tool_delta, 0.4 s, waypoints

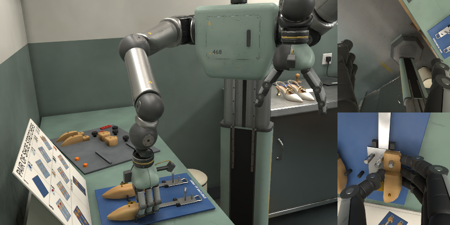R -97 537 851, -7 99 11, 46 13 -88, 22, tips 0 -21 144, 23 19 147, 0 18 147, -23 19 147. L 289 222 780, 0 100 0, -89 0 45, 126, tips 0 76 145, 23 -74 147, 0 -74 147, -23 -74 147. Base. Camera 1429, -1 29 96, 100 4 0

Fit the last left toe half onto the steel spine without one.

R500500501500500499499t500499500i500501500m500501500r500501500 L500500500500500500500 B500500500
